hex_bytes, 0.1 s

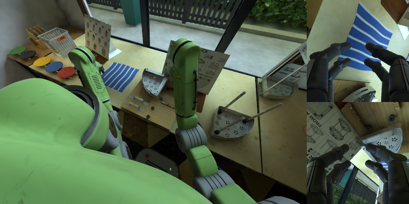R 124 400 430, 11 83 55, -84 37 -39, 30, tips 19 -23 147, 18 23 147, -18 23 147, -18 -23 147. L -358 487 517, -21 85 49, 0 -50 87, 27, tips 18 21 147, 18 -21 147, -18 -21 147, -18 21 147. Base. Camera 671, 0 85 53, 100 0 0

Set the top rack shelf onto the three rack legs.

77782077C76B7C18E7C30800800800800800800800800800800800800800800800800800800CA0800800800800800800800800800800800800800800800
